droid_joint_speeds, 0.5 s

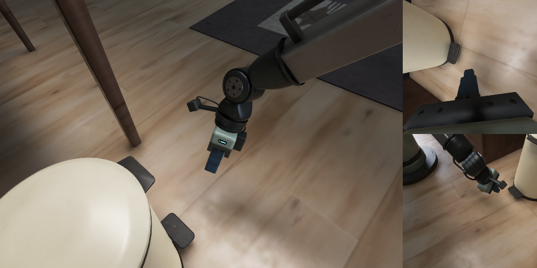R joints -23 50 236 245 35 -41 150, 748 392 170, 5 43 -90, 49 -80 -35, 0. Camera 511 609 681, 49 -41 -77, -71 -70 -8

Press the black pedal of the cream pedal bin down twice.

[-0.15, -0.02, 0.071, 0.071, 0.16, -0.03, 0.16, 1.00]
